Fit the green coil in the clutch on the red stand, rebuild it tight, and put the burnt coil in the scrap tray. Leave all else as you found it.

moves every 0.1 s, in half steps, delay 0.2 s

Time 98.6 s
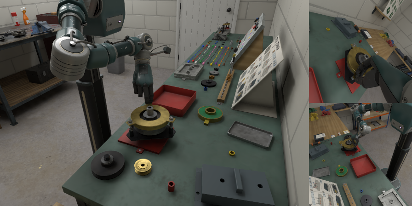C530 R489603432500600500505500400007t514535625i524557626m507558626r490540566l479539559e437546394

Rt502514495i498494498m500493497r500500497
R499502503t502515495i498493497m500492497r500500497l501501498
Rl500500498
R499502503500488500500r500500497l500500498
R499502503500460500500m499493497r500500497l500500498
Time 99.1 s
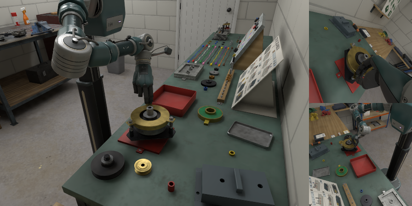C530 R489604432500600500503500400006t515536624i524557625m506557625r490540562l479539556e437545394

R499502503500426500500
R499502503500396500500r500501497l500501498
R499500503500378500500e375432477
R499500503499370498500t500514495i498492498m500496499
R499498503499376498500
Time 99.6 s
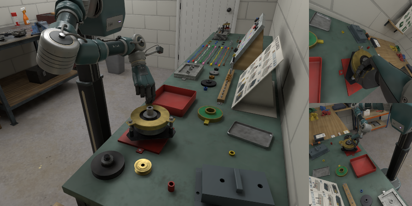C530 R489604432499600501545501411004t516537624i524557625m505555624r490540558l479540553e427539391

R500498504501390497500t498514495i498492497m501498499r499501499l500501499
R500500504501404497500
R500500504501414497500t497513495r500502499l500501499
R500500504499424498500e477476502
R501500506499432498500
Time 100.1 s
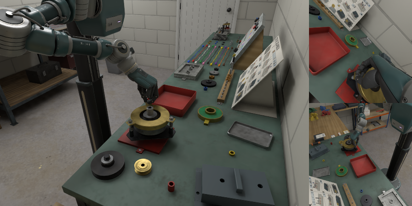C530 R488604431499600500599501487003t518538624i524557625m506554624r490542556l478541551e401526390

R501498506500436500500t496512496i498491497
R500498504502436499500
R500500504502434499500
R498500505501434497500
R498500505500434500500
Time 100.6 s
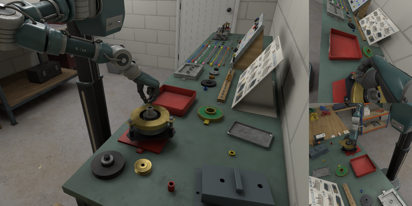C530 R489604431499600500589501545004t516537624i524557625m506555624r490543556l478542551e399522390

R498500505500426500500
R498500505500408500500
R498500505500390500500e590508492
R499500507500378500500t498514495m500497500
R498500505500374500500
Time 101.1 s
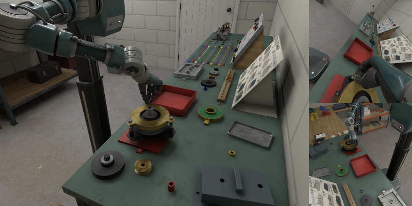C530 R489604431500600500545500589004t515537624i524556625m506555624r490543556l478542551e409523389

R498500505500372500500e612512510
R498500505500370500500e613504516
R498502505498370501500
R498502505498370501500e599490525
R498502505497370499500e589480528
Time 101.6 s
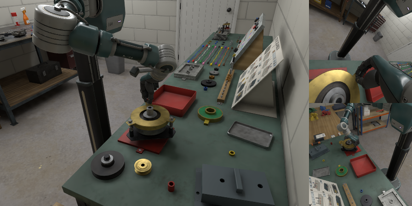C530 R489604431500600501443499582004t515536624i524556625m506554625r490543556l478542551e436525390

R498500505497374499500t498510496i499495498m500499500
R498500505498390501500t500503499i500498499m500499500
R497502504500414500500t500499500i500501500m500501500
R497500504499452498500t500499500m500502500
Rt499498500i499501500m500503500
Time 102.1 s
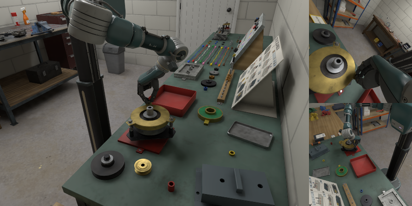C530 R489604432499600500400499490004t515536624i525556625m506554625r490543556l478542551e455522396

Rt499498500i499502500m500504501
R501498502498508501500t499495500i500506500m500509501r500499502l500499501e499492498
R501498502498534501500t500494499i500508499m500509500r500498504l500499504e491500495
R501498502500564500500t500497500i500505500r500499503l501498506
R498500501500596500500r500499506e458512483
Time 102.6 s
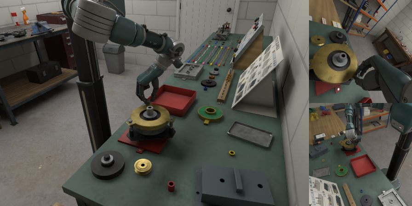C530 R489604432499600500404500471013t515532625i524560625m506559625r490543556l478541551e457522396

R498500501500616500500l500500502
R498498501500628500500i500499500r500499505l500500502e425508474
R498498501500628500500r500500502
R498498501500628500500r500500502e404500476
R497498504500628500500l500500502
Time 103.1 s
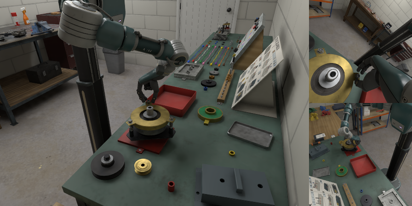C530 R489604432499600500413499550022t515529625i524565625m506565625r490541564l478540557e446524392

R499498503499630498500
R499496503499628498500e381490494
R497500504499624498500
R497498504499616498500
R497500504499598498500
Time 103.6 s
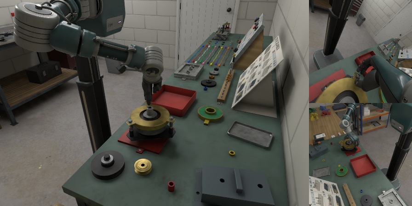C530 R489604431499600500506500600021t515529625i524565625m506565625r490541566l478539559e420524388

R500498504499580498500
R500498504499570498500
R498498505500566500500
R496498506502564499500
R498500505500564500500
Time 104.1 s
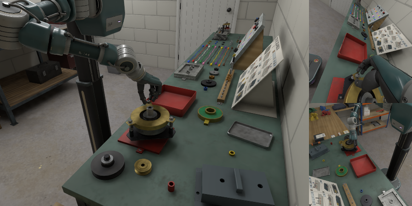C530 R489604431499600499577501564021t515529625i524565625m506565625r490541566l478540560e402522390

R500500504500564500500
R500498504500566500500
R500498504500576500500
R502498504497586499500e515546499
R504498503497596499500
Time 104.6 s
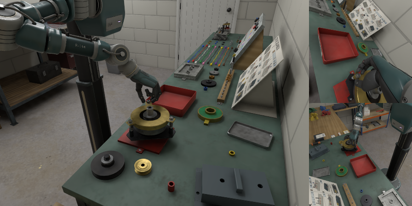C530 R488604432499600500599501514021t515529625i524565625m506565625r490541566l478540560e398523391

R501500502500616500500
R502500504499630498500t500505500i500496500m500497501
R502500504498628501500t500506500i500495500m500496501
R500500504498620501500t500506500i500495500m500495500
R498500505498592501500t500506500i500495500m500494500
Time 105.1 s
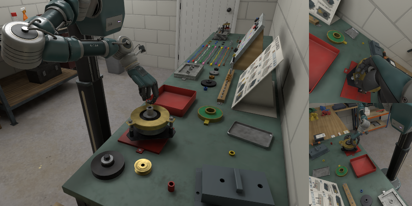C530 R489603432500600501575501434020t515530625i524564625m506565625r490541566l478540560e412538391

R498500505499566503500t500504500i500495500m500494500e569518513
R497500504499550503500t500500499i500495500m500495500e570466497
R498500501499532503500t501504498i499498499m500498498e552456492
R498502501499514503500t501510497i498496498m500496497r500500499l501500499
R497502504t502517495i498495498m500495497r500500497l501500497
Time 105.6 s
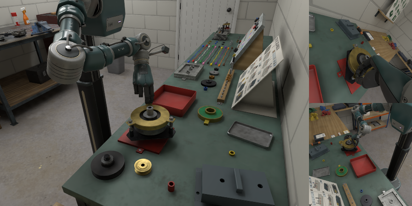C530 R489603432501600501509501400008t514535625i525558626m506558627r490541566l478540560e434548395

Rt502517495i499494498m500494497
Rm500493497r500500497
Rt502515495i498493497r500500497l500500498
Ri498493497l501500498
R498500501500486500500r499500497l501501498
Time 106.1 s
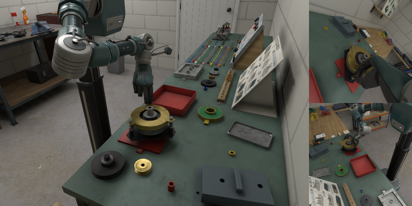C530 R489604432500600500503500400006t515537624i524557626m506558625r491540562l479540557e437546394

R498500501500456500500r499500497l500501498
R498500501499424498500e437456475
R498500501501396497500r500501497l500500498
R501500502502378499500
R502498504500370500500m500495498l500501498
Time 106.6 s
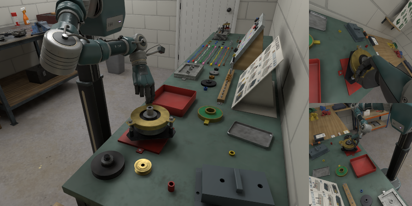C530 R488604432500600500537500407006t515537625i524558625m506557625r490540558l479541553e431542392

R500498504499376498500
R500498504501392497500t501515495r500502499e404446509
R500498504501406497500
R500498504501418497500
R500498504501426497500
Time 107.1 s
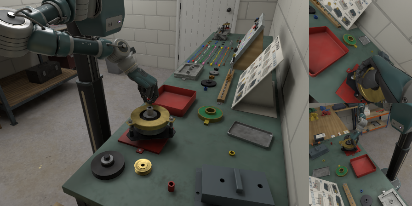C530 R488604431499600500598501482006t515537624i524558625m506557625r490542556l478542551e403527390

R500500504500434500500
R501500506500436500500
R501500506500436500500t502512496m500495498
R500500504499434498500t502514495
R498500505500434500500t502515495e530494492
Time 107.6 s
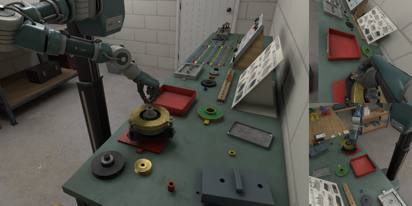C530 R489604431499600500591501542006t514537624i524558625m506557625r490543556l478542551e398523391

R498498505500432500500
R498500505500422500500
R498500505500402500500
R499500507500386500500
R499500507501376502500e607512496
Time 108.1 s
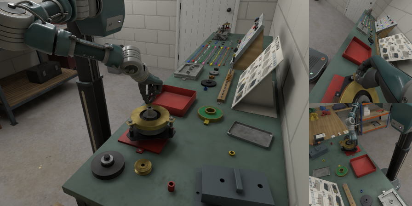C530 R489604431500600499550501586006t514537624i524558625m506557625r490543556l478542551e406523389

R498500505500374500500
R498500505500372500500e614506511
R496500506500370500500
R498500505498370501500e604498522
R498500505498370501500e595486525
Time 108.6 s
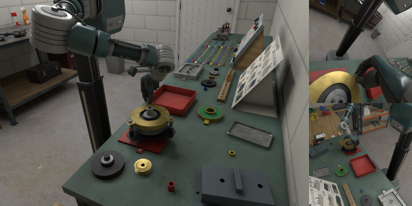C530 R489604431500600501449500586005t515537625i524558625m506556625r490543556l478542551e431525389

R497500504498370501500
R497500504498378501500t501509497i499495499m500498499e565486524
R497500504499394498500t500501500i500499500m500499500
R496500502499422498500t500499500i500501500m500501500
R496500502499458498500t499498500m500502500
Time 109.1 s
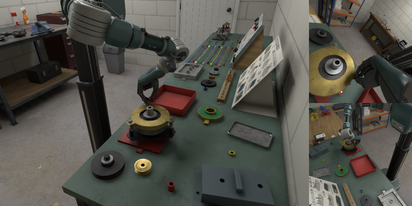C530 R489603432499600501400499496006t516536625i524559626m506556625r490543556l478542551e453523395

Rt499498499i500502499m500504500
Rt499498499i500503499m500504500
R501500502498514501500t499494500i500506500m500507501r500498502l500499501
R499500503498540501500t500495500i500504500r500499504l501497503e491498495
R499500503500572500500t500497500m500504500r500497505l501498505
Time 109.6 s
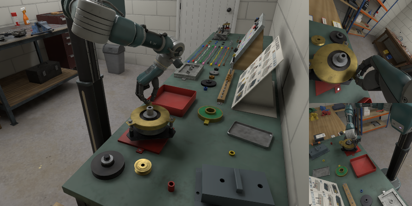C530 R489604432500600501405500470013t515533624i524562625m506560625r490543556l478542551e456522396

R500498500499600498500r500499506l500499503
R498500501500618500500l500500502e438514477
R498498501500626500500r500501503l500500502
R499498503500628500500r500500502e412500474
R498500501500630500500r500500502
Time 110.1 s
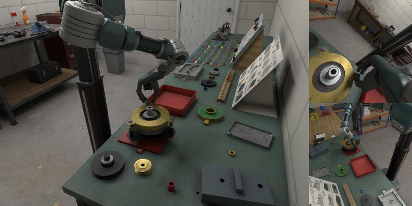C530 R489604432499600500410499543021t515529624i524565625m506565625r490540563l478539556e449524393

R499498503500628500500l500500502
R498498501500628500500e380494487
R497498504499626498500
R499498503499624498500r500500501l501500501
R498498505499614498500
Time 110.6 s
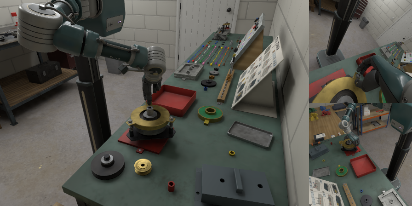C530 R489604431499600500499500600021t515529624i524565625m506565625r490540565l478539559e424524388

R497498504499596498500
R498498505499578498500
R500500504499568498500
R498500505500564500500
R498498505500564500500
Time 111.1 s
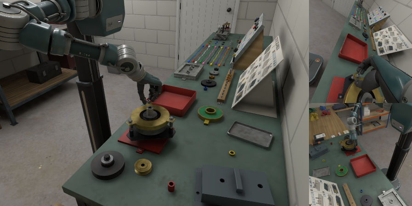C530 R489604431499600500575501566021t515529624i524565625m506565625r490540566l479539559e403522390

R498498505500564500500
R498498505500564500500
R500500504500568500500e493518504
R502500504499578498500
R500500504499588498500e520546499
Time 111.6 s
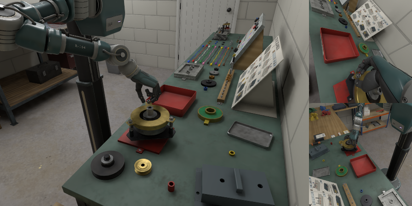C530 R488604432499600500598501518021t515529624i524565625m506565625r490540566l479539559e398523391

R502496504499598498500t500505500i500497500m500496500
R501500502500612500500
R503498501498624501500t500505500i500496500m500496500
R502500504498628501500t500504500i500496500m500496500
R500500504499616503500t500504500m500496500
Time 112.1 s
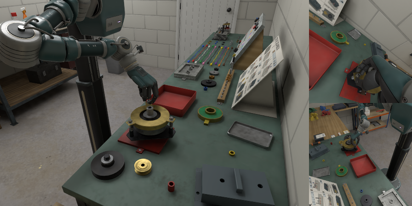C530 R488604432500600501579500439014t515533624i524562625m506561625r490540566l479539559e407535391

R498500505499586503500t500499500i499496500m500495500
R498500505499562503500i499496500m500500501e571502510
R497500504499546503500t501499500e571456494
R499498503499528503500t501505499i500499499m500497498e551452491
R499500503499512503500t501510497i499497498m500494497r500500498l500500499
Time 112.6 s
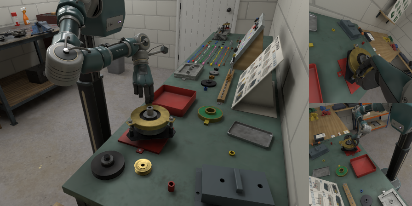C530 R489604432501600501512501401010t515533625i524558626m506559626r490540566l479539559e430551395

Rt501514496i499496498m499492497r500500497l500500497
Rt501509497m499493497l501500497
Rt500510497r500500497
R499498503500480500500t500511496i499495498m500493496r500500497l501501498
R499498503500450500500t500510497i499496499m500494497l500500498
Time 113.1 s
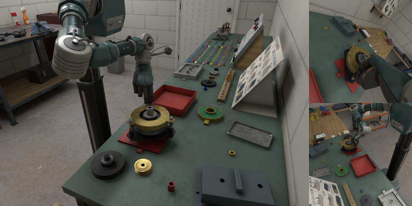C530 R489604432500600500503500400006t516536624i524557625m506558626r491540564l479539557e437546394

R499496503502416499500t500508497r499500497l500500498
R499496503501390497500l500500498e391434473
R499496503499376498500r500500497l500501498
R499496503499372498500t500511497m500493497r500501497l500501498
R499496503499380498500t500512496i499495498
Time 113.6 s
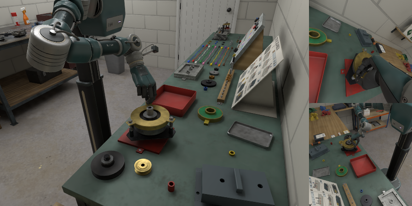C530 R489604432499600501560501420006t516536624i523557625m506558626r490540560l479540554e425538390

R499496503501396497500t500513496m500492496l500501499
R499498503501408497500i499494498r500501499l500501499
R499498503502420499500t500512496
R500496504502428499500r500501499l500501499
R500496504499434498500
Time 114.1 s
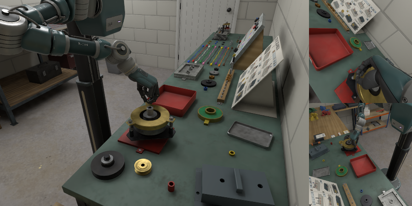C530 R488604432499600500600501500005t515537624i523557625m506558626r490542557l478541551e400526391

R500496504499436498500e505488497
R499498503499434498500
R502498504500432500500
R500498504500432500500
R500498504502430499500
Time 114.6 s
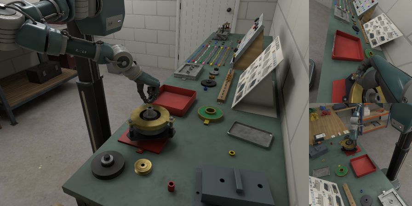C530 R488604431499600500584501554006t515537624i523556625m507558626r490542556l478542551e399523391

R500498504502416499500e553502490
R500498504500398500500
R500498504500382500500
R500498504500374500500
R500498504500372500500e616506505
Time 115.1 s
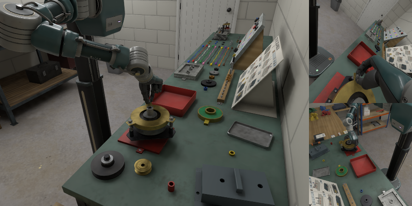C530 R489604431500600500527500596006t516536624i523556625m507558626r490542556l478542551e411524388

R499498507500370500500
R499498507498370501500
R499498507498368501500t498513495i499496498r499501499e601502524
R498498505498368501500e593484526
R498498505498370501500t498512496
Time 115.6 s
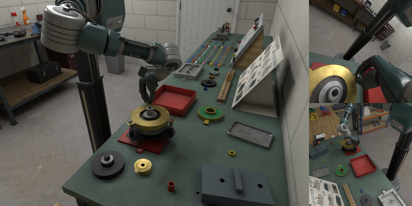C530 R489604431500600501427500568006t516536624i523556625m507558626r490542556l478542551e438526390

R496498506498382501500t499506498i500498499m500496498e560484522
R496498506498398501500t500499500i500499500m500499500r501499500
R495498504498432501500t500499500i500501500m500501500
R497498504498468501500t500498500m500502500
Rt500498500i499501500m500503500
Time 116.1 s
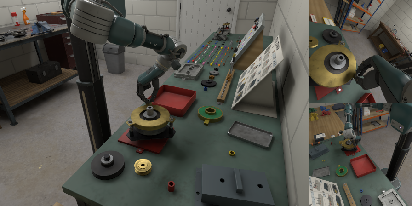C530 R489603432500600501403500476008t517535624i524558625m507558626r490542556l478542551e455522396

Rt500497500i499502500m500504500
R498500501498520501500t499495500i500506500m500506500r500499502l500499501
R498500501498548501500t499496500r500499506l501498505
R498500501500582500500t499498500i500503500r500499505l500498504e466508485
R498498501500608500500l501498506
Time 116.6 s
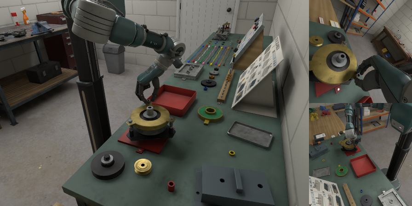C530 R489603432499600500403499478018t516530624i524563625m507564626r491541557l478541551e456522396

R498498501500624500500m499500499r499500505
R498500501500628500500l501500504e421504474
R499498503500628500500m500499500l500500502
R499498503498628501500r500500502
R499498503500628500500
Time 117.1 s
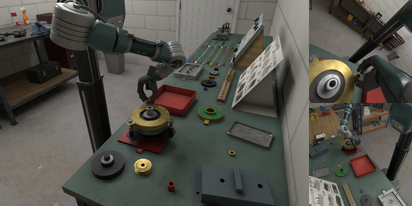C530 R489604432499600500426499568021t515529624i523564625m506565625r490541565l479539559e443525391

R496498502500628500500e379492490
R496498502499626498500
R497498504499622498500
R498498505499610498500
R498498505499590498500
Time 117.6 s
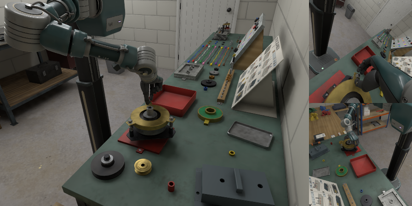C530 R489603431499600500527501596020t515529624i523564625m507565625r490540566l478539559e417524388

R500498504499574498500
R500500504500568500500
R498498505500566500500
R496498506500564500500
R498498505500562500500
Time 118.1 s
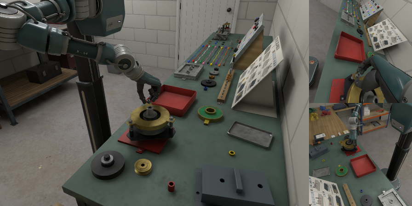C530 R489604431499600500584501554020t515529624i523564625m507565625r490540566l478539559e401522390

R500500504500562500500
R502500504500570500500e499520503
R500500504499580498500
R499498503499590498500i500501501m500499500e529544499
R503496501499602498500t500504500i500497501m500495500
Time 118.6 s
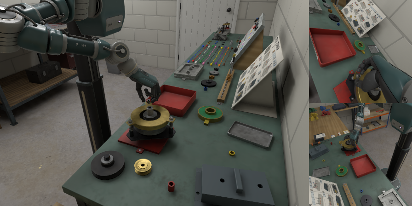C530 R488603432499600500600501501020t515529624i523564625m507565625r490540566l478539559e398524391

R502500504500616500500i500496500m500495500
R502500504498626501500t500504500i500494500m500495500
R502500504499630503500t500504500i500494500m500494500
R499500503499612503500t500504500i500495500m500494500
R498500505499588503500i500494499m500499499e587532519
